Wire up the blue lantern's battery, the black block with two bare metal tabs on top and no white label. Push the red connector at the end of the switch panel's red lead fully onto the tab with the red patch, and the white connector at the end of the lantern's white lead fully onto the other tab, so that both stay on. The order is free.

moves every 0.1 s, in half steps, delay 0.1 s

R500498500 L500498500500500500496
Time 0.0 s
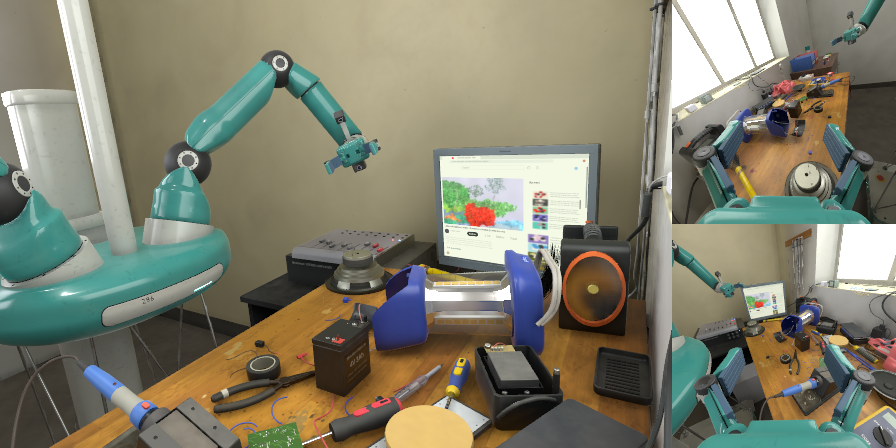C514 R410520355586507551550506414096e346462370 L508521494489507401407533512096e467463547

L495502493508498507500
L490508478518494517492
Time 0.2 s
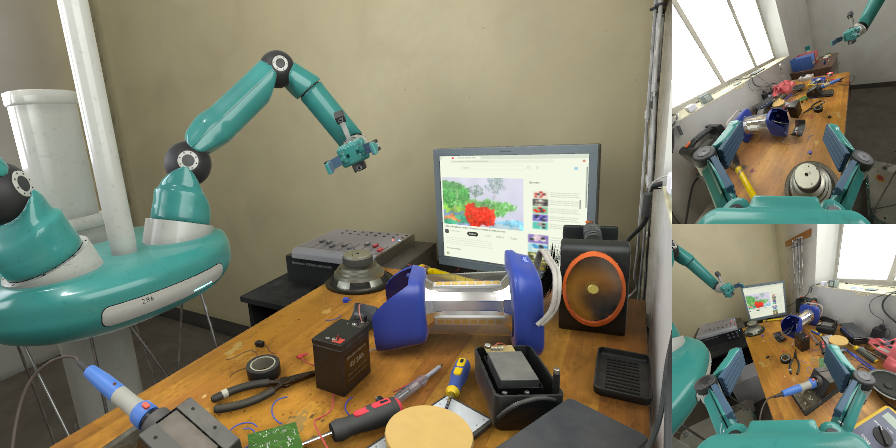C514 R410520355586507551550506414096e346462370 L508521494490508401406533512096e467463547

L486510469524490523500
L484512468525490524496
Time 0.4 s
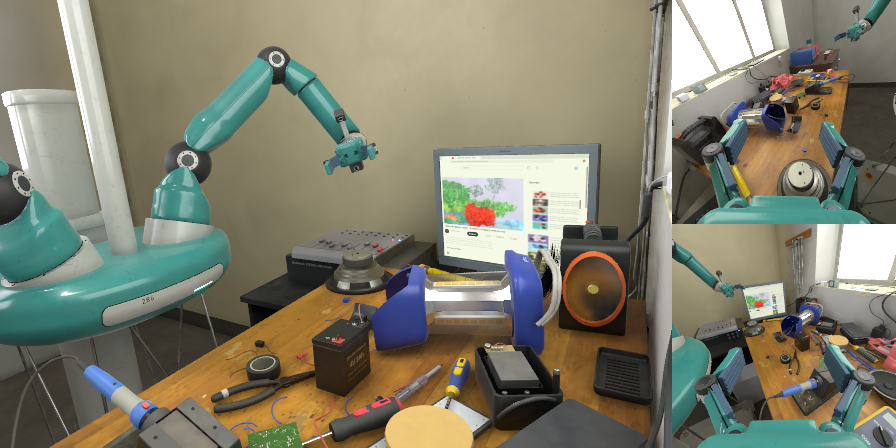C514 R410520355586507551550506414096e346462370 L507523491491515401404524512088e465461546

L485514466525490524500
L484516463526490522495
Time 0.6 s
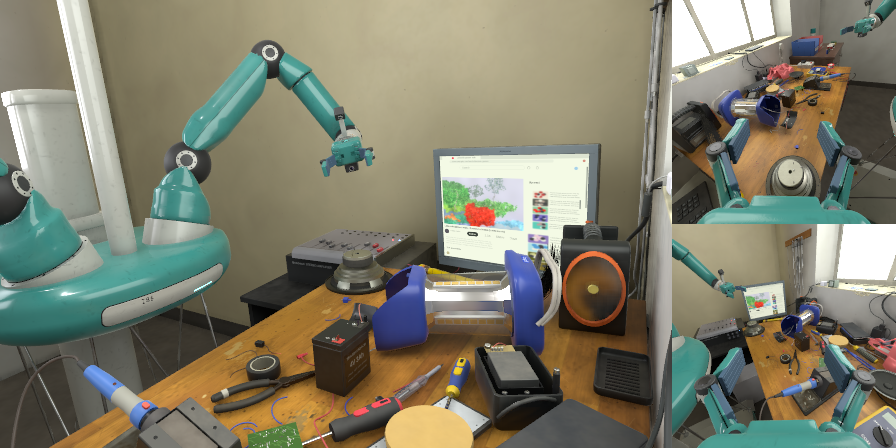C514 R410521355586507551550506414096e346462370 L506524488493521402402517511084e462457544

L483514462529488522500
L484514460529486522494
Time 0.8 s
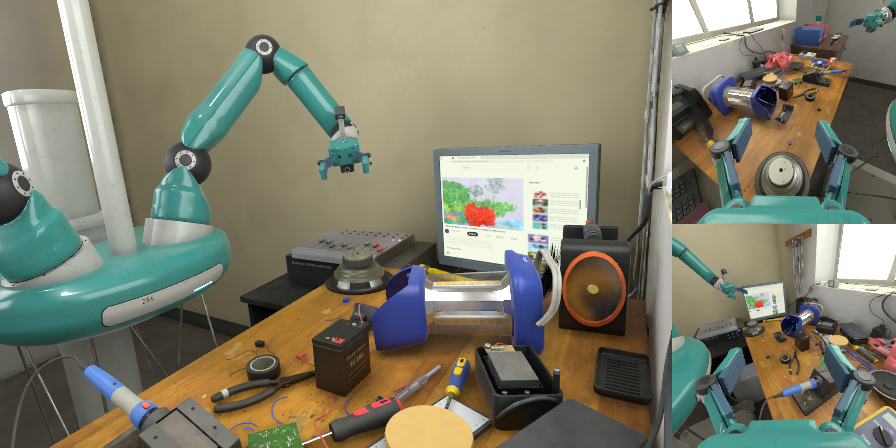C514 R410521355586507551550506414096e346462370 L504526483495533406400505507079e460454542

L483516458527486521500
L482518455527486518493
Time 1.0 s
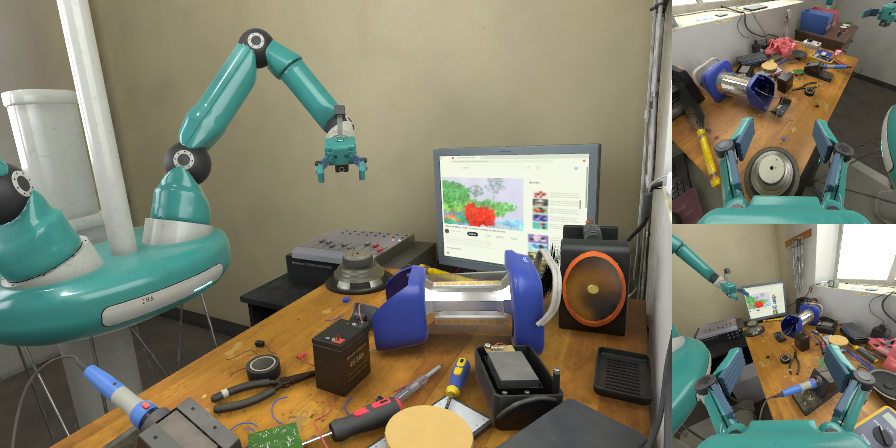C514 R410520355586507551550506414096e346462370 L502528480496540408400498503074e457451540

L481518452528484516500
L481518450529482514492
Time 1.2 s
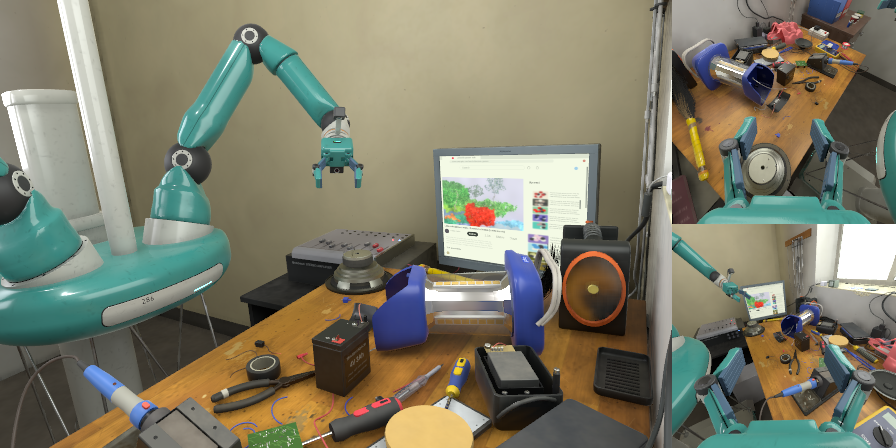C514 R410521355586507551550506414096e346462370 L500531473499551414401490496067e454448537

L478520446529480514500
L478522443527478513491
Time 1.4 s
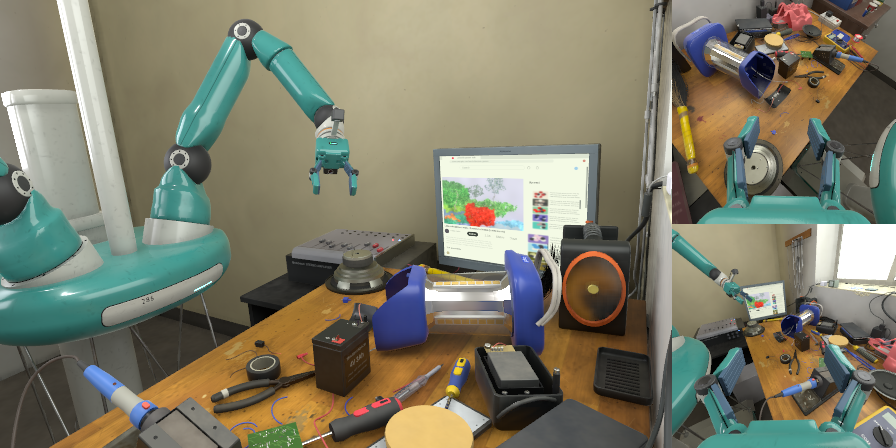C514 R410520355586507551550506414096e346462370 L498533469500558419402486490062e452446534

L476524438526476511500
L476526433527476506489
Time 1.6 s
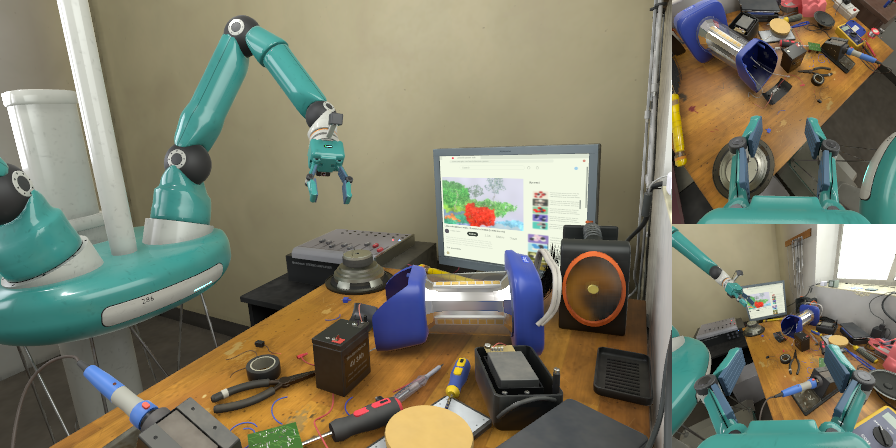C514 R410520355586507551550506414096e346462370 L495536461505568427404482477053e451445531

L474528429524474502500
L473530427522470499488
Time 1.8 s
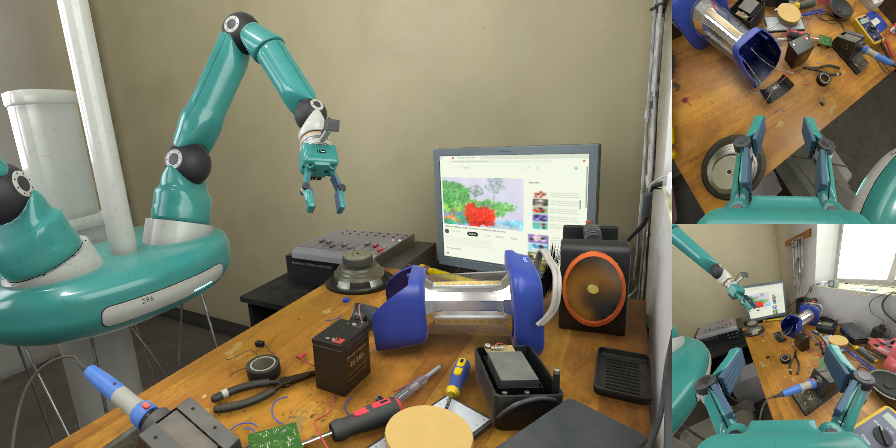C514 R410520355586507551550506414096e346462370 L493539453510575435407483467044e451444527

L475528432516470496500
L479524441510476494500
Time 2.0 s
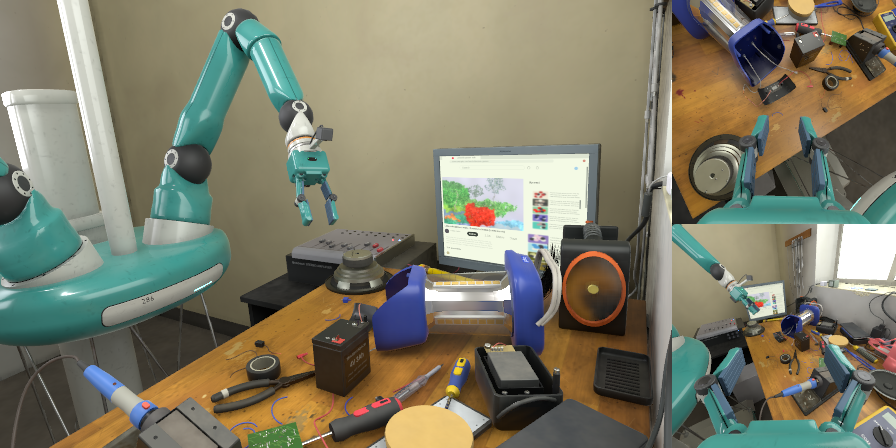C514 R410520355586507551550506414096e346462370 L490543445517580442411487455036e452443521

L482522448508478493500
L480524442506476490492
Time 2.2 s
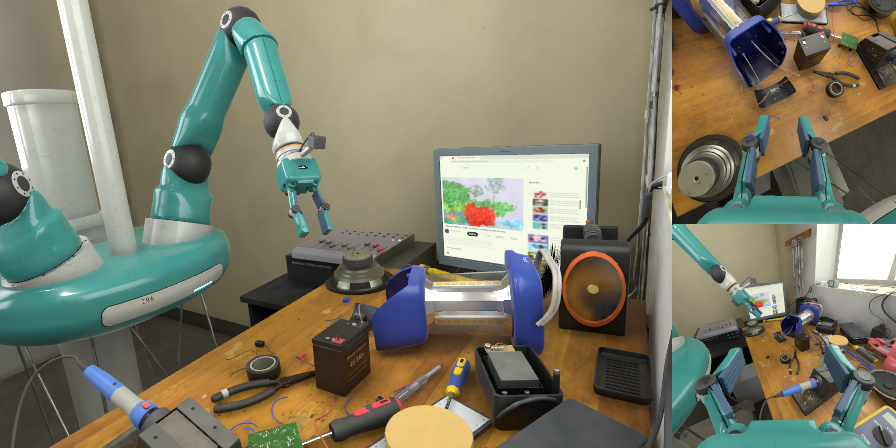C514 R410521355586507551550506414096e346462370 L487546439524582447415491447036e453444514

L476530430502472485500
L472534424497470482489
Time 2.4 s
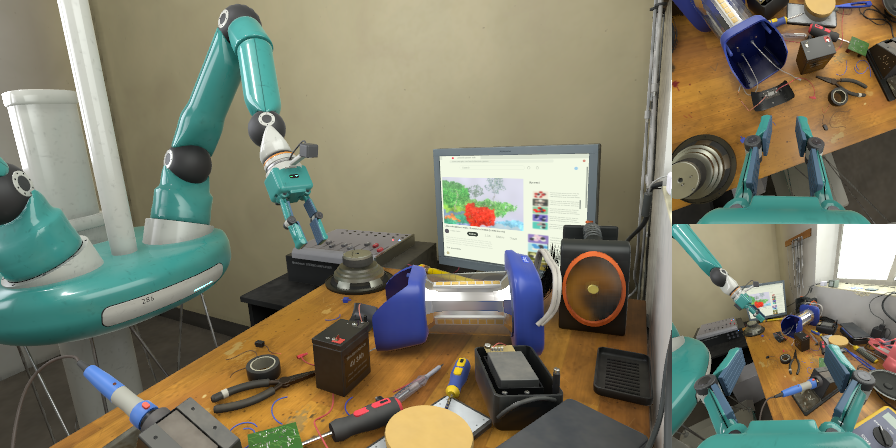C514 R410520355586507551550506414096e346462370 L486549434530582451419494442031e454445506

L472536424493472480500
L476536430490474478490
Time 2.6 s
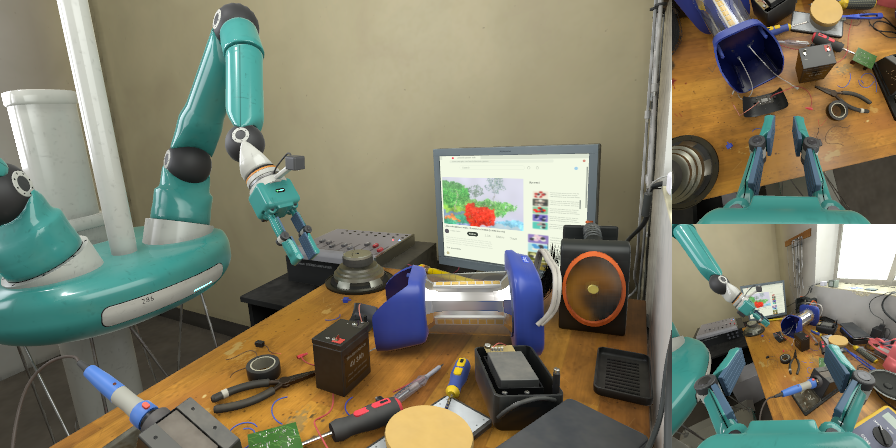C514 R410521355586507551550506414096e346462370 L483553426540579455426499433023e454448494

L478534434485476478500
L483536437483480481495
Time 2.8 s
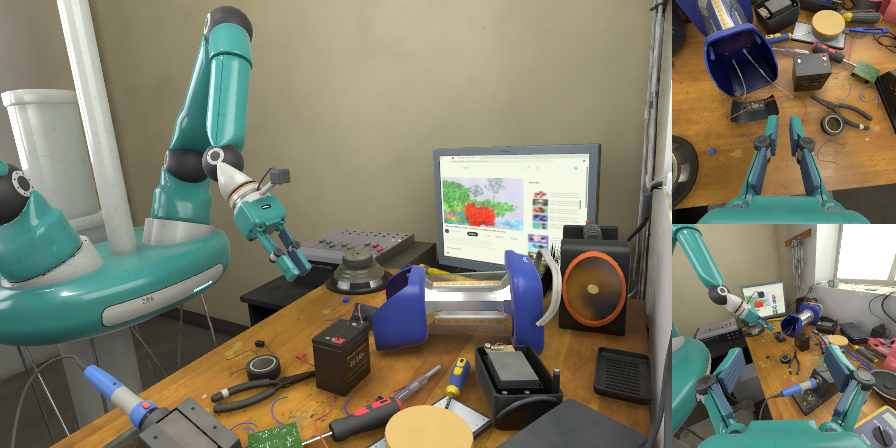C514 R410521355586507551550506414096e346462370 L479558417554572457435503424013e453452481

L490540441485484487500
L502544445492486493500
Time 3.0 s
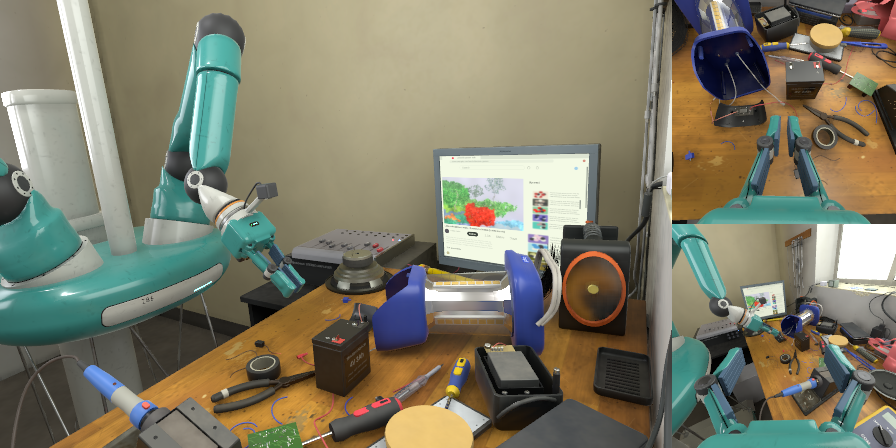C514 R410521355586507551550506414096e346462370 L478562410561566457441502419009e450458469

L512548447498490499500
L517550447500492504491
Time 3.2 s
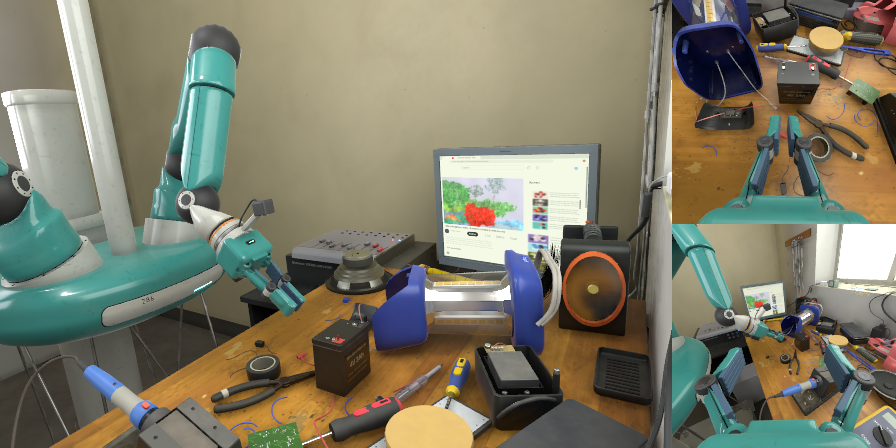C514 R410521355586507551550506414096e346462370 L478567404565564458445501417009e449464461

L518550448501492505500
L513538461501496505500
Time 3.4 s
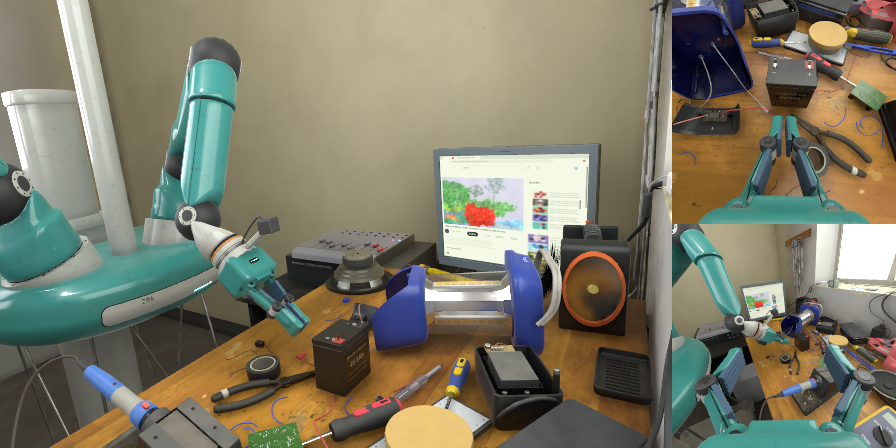C514 R410521355586507551550506414096e346462370 L480572399565565460447501415003e449470456

L506518482
hold
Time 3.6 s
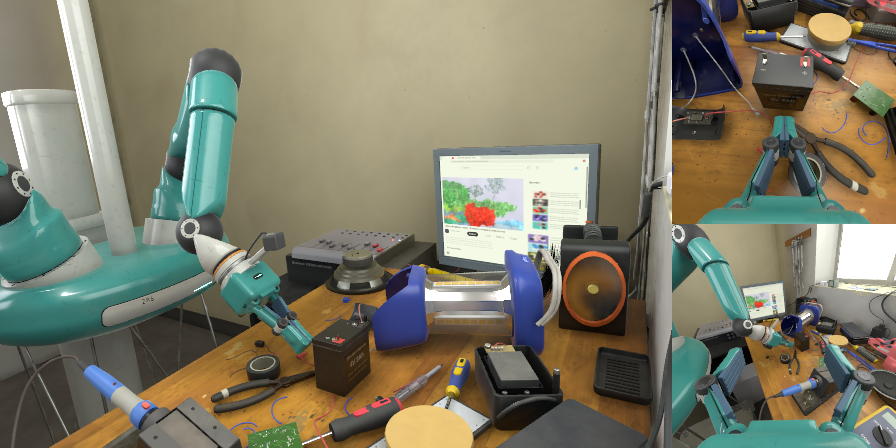C514 R410521355586507551550506414096e346462370 L481577394564566462449500414000e450475452

L501496503500500500500
hold
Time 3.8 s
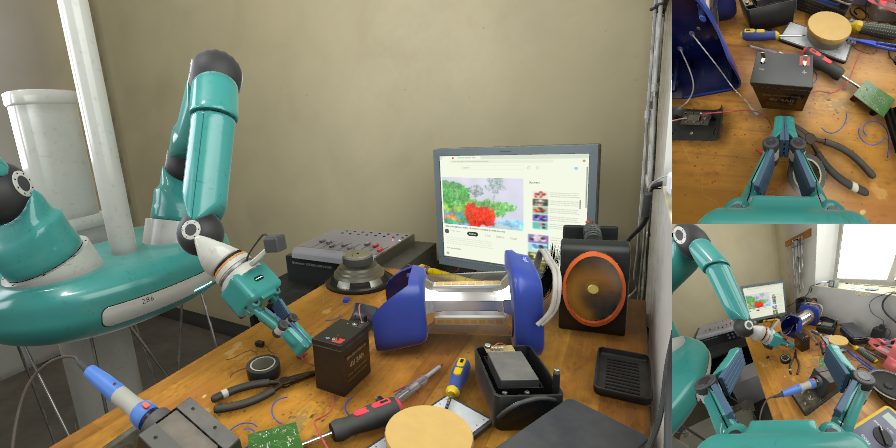C514 R410520355586507551550506414096e346462370 L482577394564567462449500414000e450476452

hold
hold
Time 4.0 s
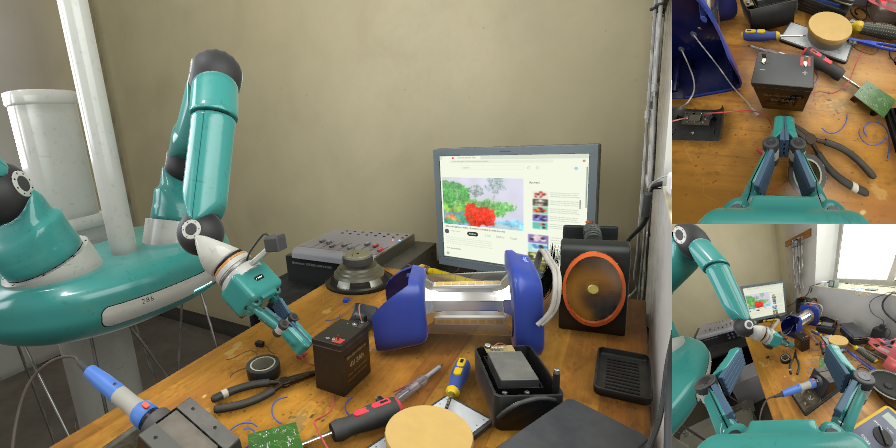C514 R410521355586507551550506414096e346462370 L482577394564567462449500414000e450476452

hold
L499494502
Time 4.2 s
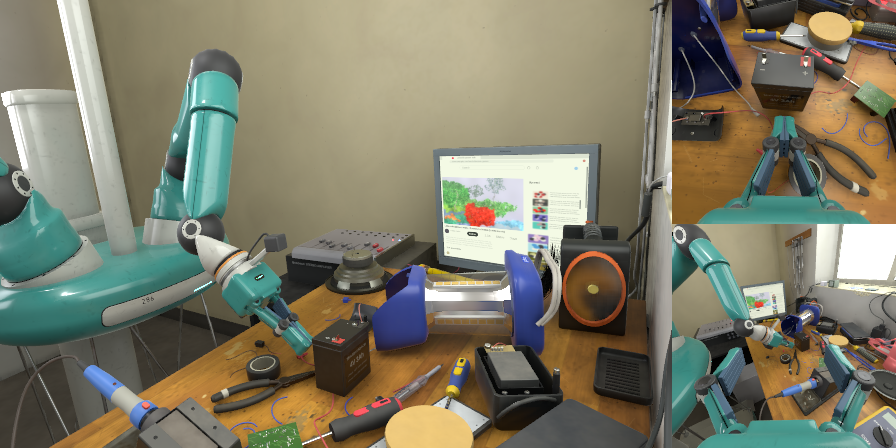C514 R410521355586507551550506414096e346462370 L482577394564567462449500414000e450476452

hold
hold
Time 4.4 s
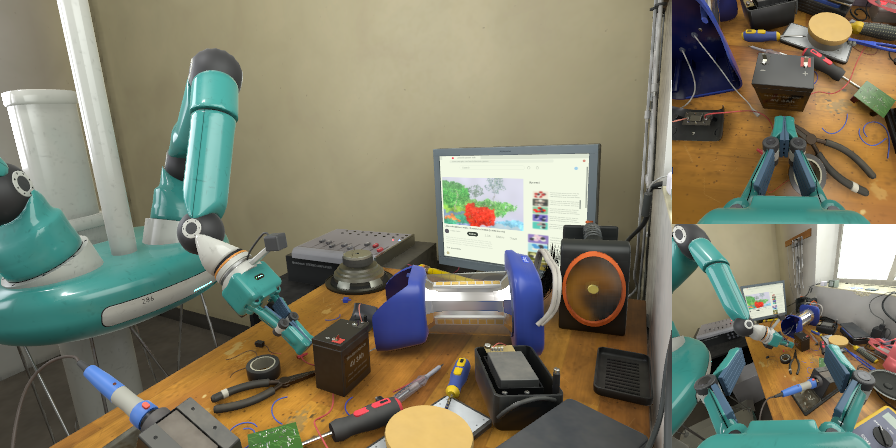C514 R410521355586507551550506414096e346462370 L482577394564567462449500414000e450476452

hold
L514506492500502500500
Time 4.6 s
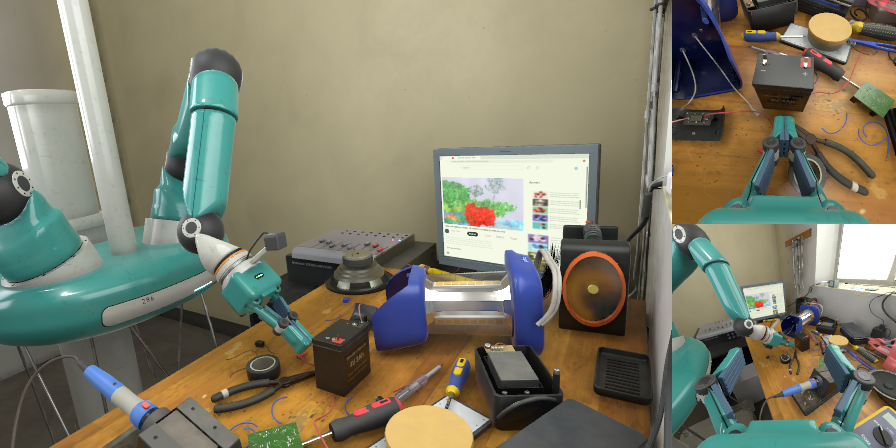C514 R410521355586507551550506414096e346462370 L482577394564567462449500414000e450476452

L528512484500504500500
L532510481500504500500
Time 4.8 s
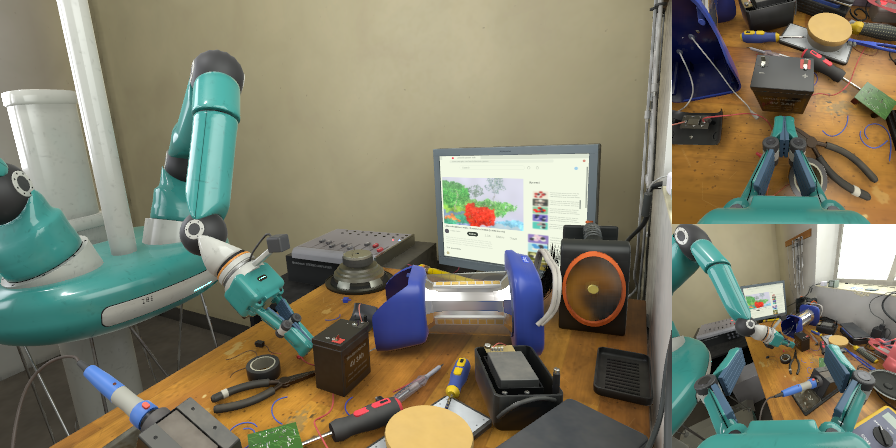C514 R410520355586507551550506414096e346462370 L483577393564567462448500414000e451476452

L526504483500504500500
L522500485
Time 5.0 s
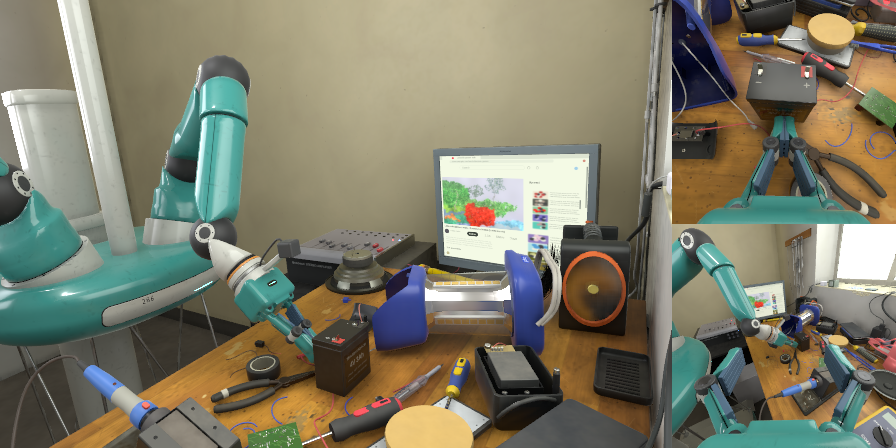C514 R410521355586507551550506414096e346462370 L487579391563567461447500415000e453479452

L521498487
L514498492
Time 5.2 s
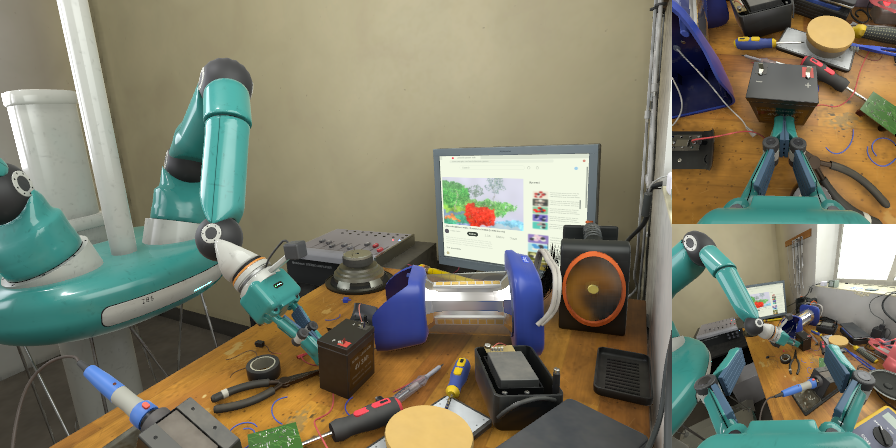C514 R410520355586507551550506414096e346462370 L489579389563567460446500416000e454480452

hold
hold
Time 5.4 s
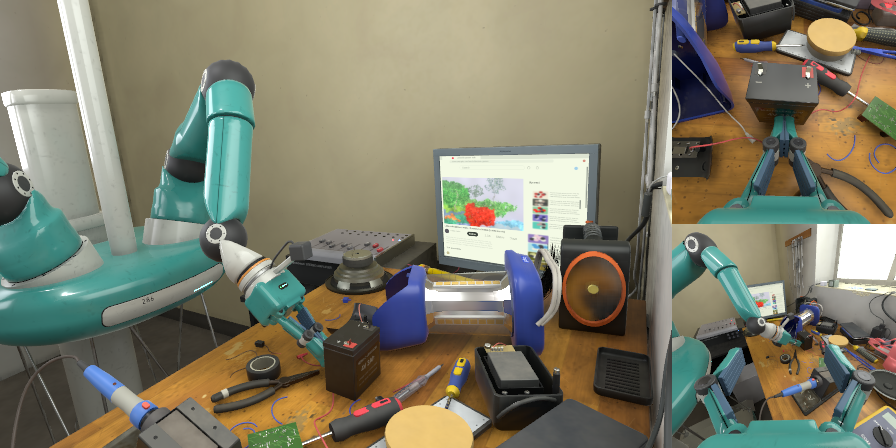C514 R410521355586507551550506414096e346462370 L491579389563567460446500416000e455481452

L500488516502486504510
L501482531503474506512
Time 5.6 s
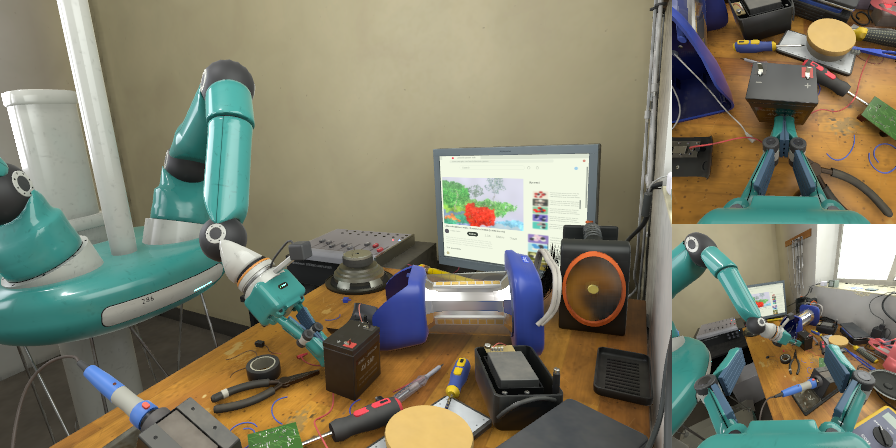C514 R410520355586507551550506414096e346462370 L491579389563567460446500416000e455481452

L506480534505468507500
L512484530505468507510
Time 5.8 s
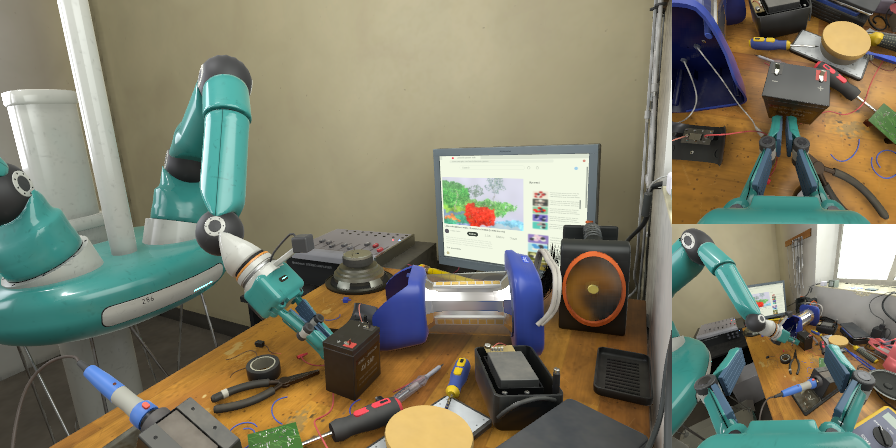C514 R410521355586507551550506414096e346462370 L491577393565570469457500410010e454479453

L520488525504468509500
L524492526503468511500
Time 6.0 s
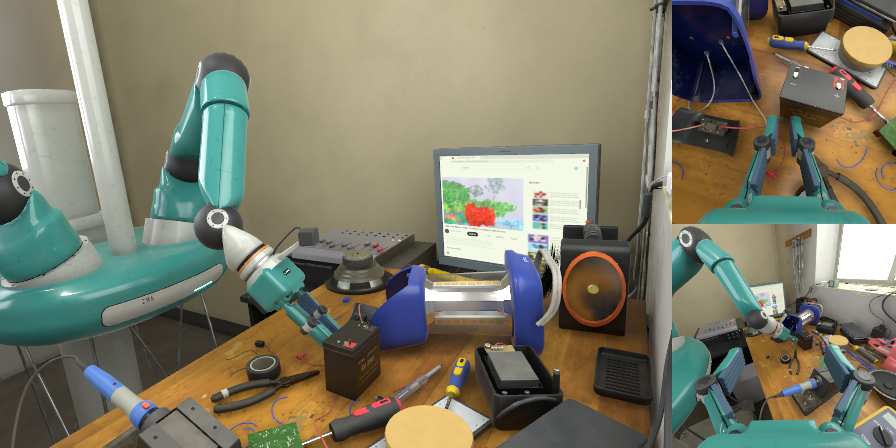C514 R410521355586507551550506414096e346462370 L493576396566572478468500405014e453478453

L526498522501474510500
L525506517500480507500
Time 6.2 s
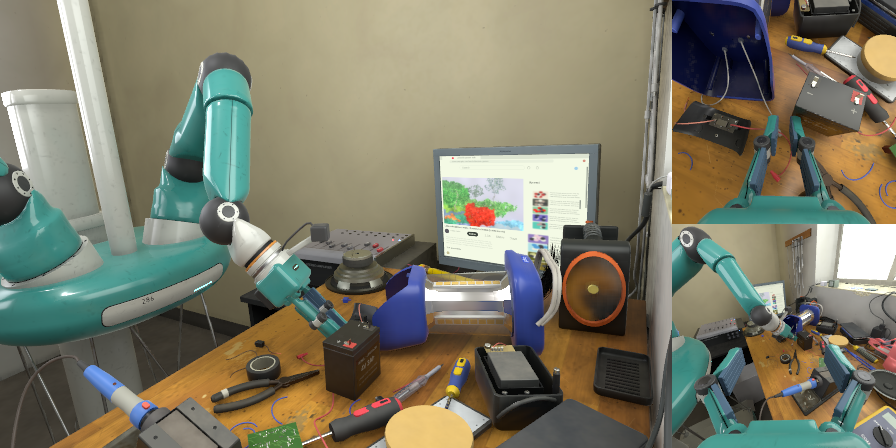C514 R410521355586507551550506414096e346462370 L496576398565575486479500402014e454478454

L520516514501484503500
L514522508502486501500
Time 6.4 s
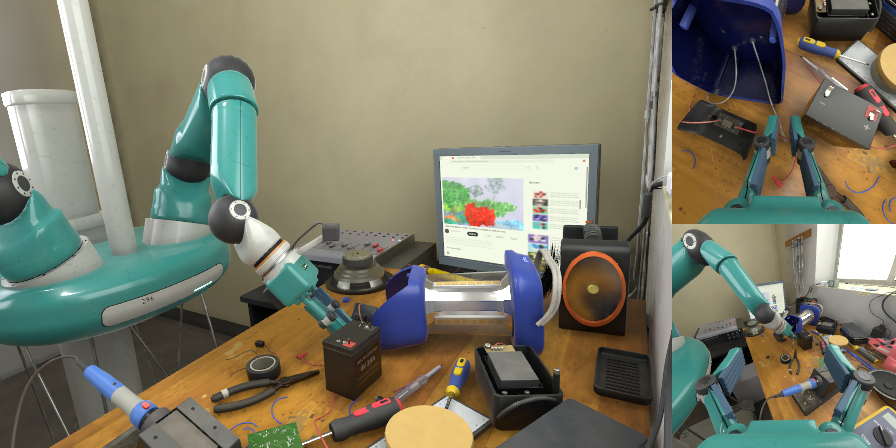C514 R410520355586507551550506414096e346462370 L498576400564576490485500401014e455479454

L503520502500484500500
L496514500500478500500
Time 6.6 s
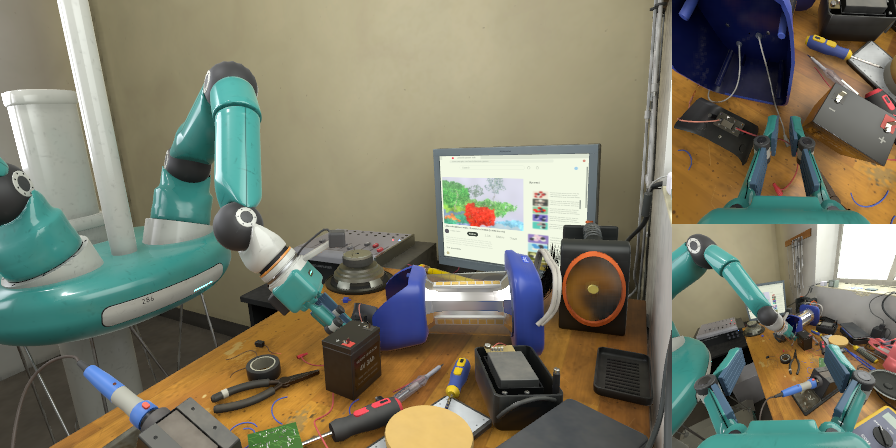C514 R410521355586507551550506414096e346462370 L500580401564577495492500400014e456481453

L488508497500472500500
L486502496499468502500
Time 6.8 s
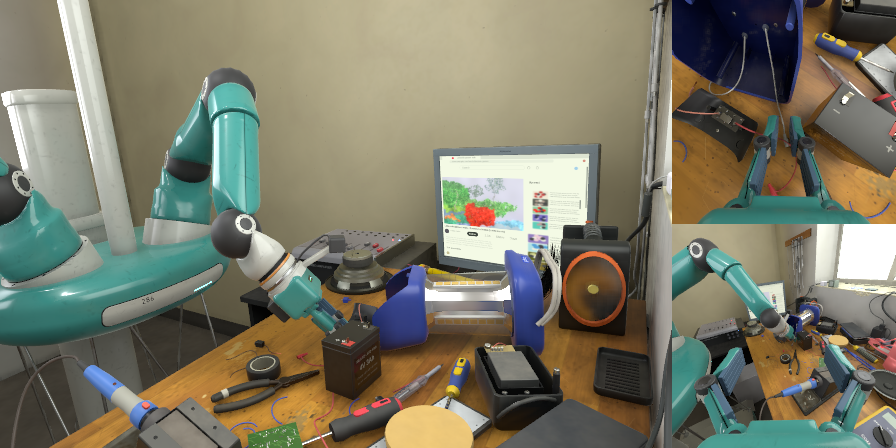C514 R410520355586507551550506414096e346462370 L499581400564577501501500400014e455484451

L486500496500466504500
L486500496499470506500
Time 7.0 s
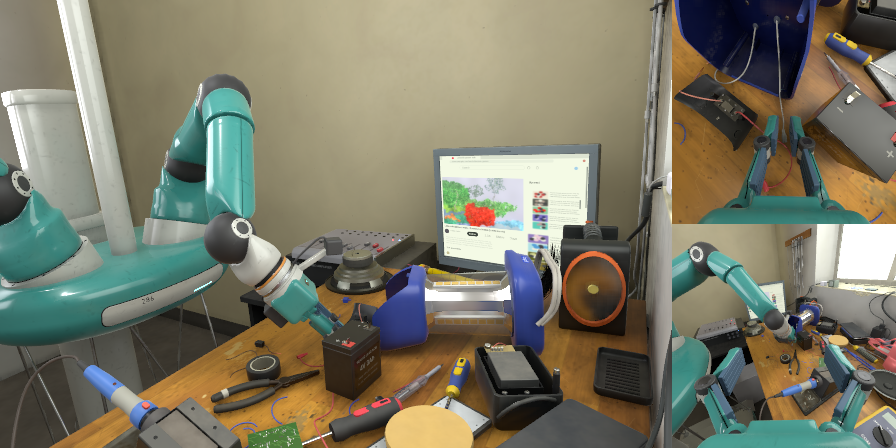C514 R410521355586507551550506414096e346462370 L498582400563577506510500401014e453487448

L489500498498482503500
hold
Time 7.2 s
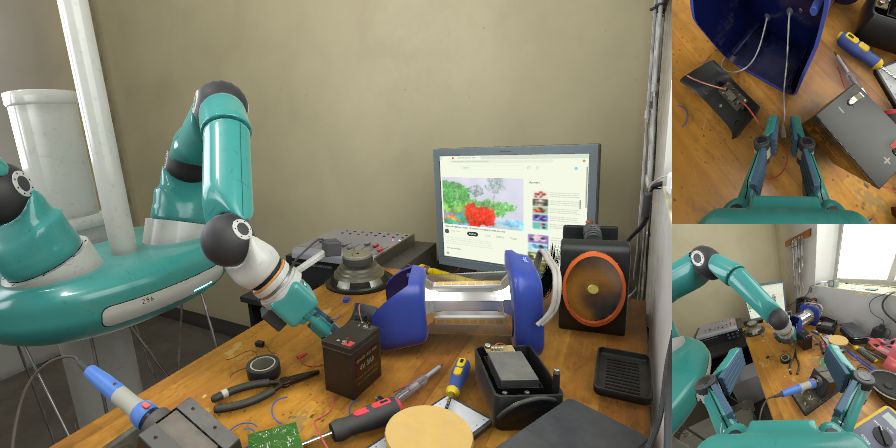C514 R410521355586507551550506414096e346462370 L496582399560579514524500403014e452490446

hold
hold
